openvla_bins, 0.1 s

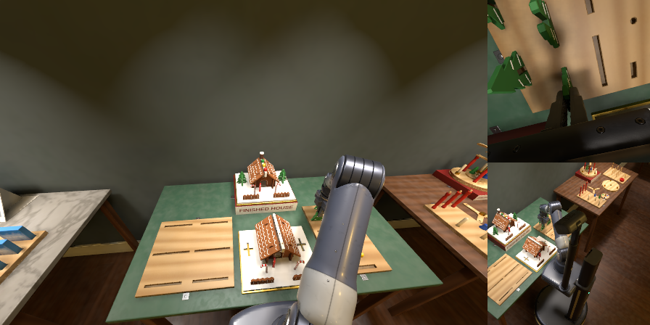R 394 264 845, 0 81 59, 9 59 -81, 8. Base. Camera 782, 0 -81 -59

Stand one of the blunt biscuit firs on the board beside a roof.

128 125 126 128 128 128 16 128 128 128
